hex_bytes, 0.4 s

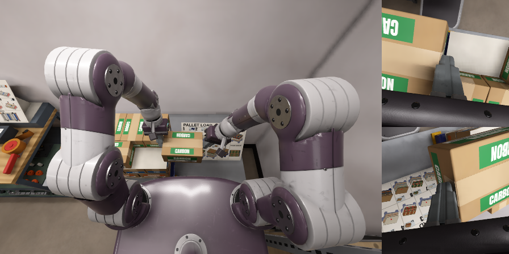R 62 622 294, -44 90 3, -90 -44 3, 0. L -130 617 301, 8 96 -26, -100 9 2, 0. Base. Head 0 58. Camera 1087, 0 85 53, 100 0 0

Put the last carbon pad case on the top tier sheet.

80AC229AF7F48027F8FFF830C507237BB7F57F1FFF800800800800800
